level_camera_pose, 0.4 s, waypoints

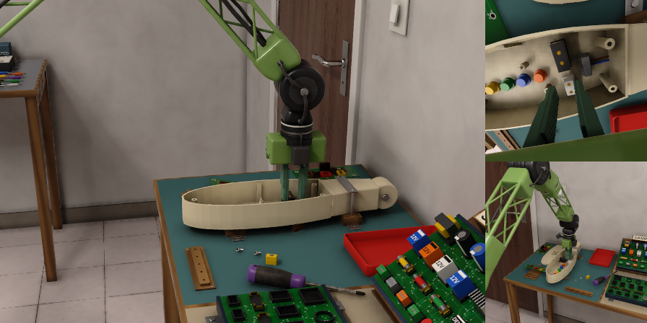R 104 557 1235, -2 100 1, 98 1 19, 25. Base. Camera 1414, 0 36 93, 100 0 0
R526639559498600501598501519025 B500500500

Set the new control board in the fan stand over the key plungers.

R511634579487599498597513518021
